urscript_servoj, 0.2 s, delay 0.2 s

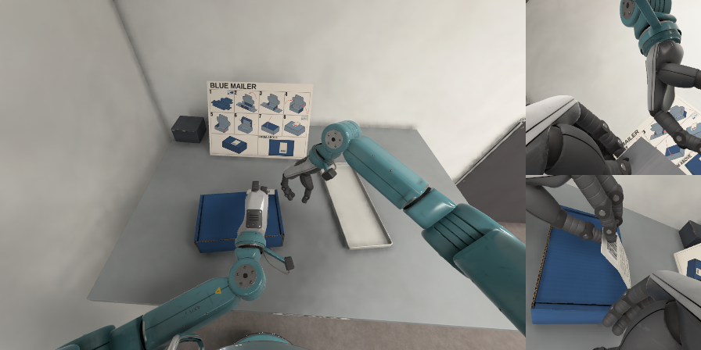R joints 53 22 -49 79 65 -82 -17, 487 -101 139, -27 -12 -96, 47 85 -24, 26, tips 15 27 125, 21 67 126, 4 68 125. L joints 15 12 -63 103 -77 -62 85, 464 8 188, 85 -2 -53, -53 2 -85, 0, tips 16 -40 124, 22 -52 125, 4 -52 125. Torso joints 390. Base. Head 0 48. Camera 121 0 645, 67 0 -75, 0 -100 0
servoj([0.9244, 0.3826, -0.8621, 1.3783, 1.1294, -1.4251, -0.2970]) # right
rq_move(186) # right
set_thumb([0.015, 0.027, 0.125]) # right
set_index([0.021, 0.067, 0.126]) # right
set_middle([0.004, 0.068, 0.125]) # right
servoj([0.2606, 0.2055, -1.0935, 1.7904, -1.3361, -1.0852, 1.4757]) # left
rq_move(255) # left
set_thumb([0.016, -0.040, 0.124]) # left
set_index([0.022, -0.052, 0.125]) # left
set_middle([0.004, -0.052, 0.125]) # left
set_torso([0.390])
set_base([0.000, 0.000, 0.0000])
set_head([0.0017, 0.8409])

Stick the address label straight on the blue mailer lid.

servoj([0.9231, 0.3845, -0.8611, 1.3805, 1.1296, -1.4235, -0.2973]) # right
rq_move(185) # right
set_thumb([0.016, 0.026, 0.125]) # right
servoj([0.2607, 0.2030, -1.0939, 1.7881, -1.3382, -1.0869, 1.4752]) # left
set_thumb([0.016, -0.048, 0.121]) # left
set_index([0.021, -0.047, 0.123]) # left
set_middle([0.005, -0.049, 0.123]) # left
set_base([-0.006, -0.006, 0.1199])
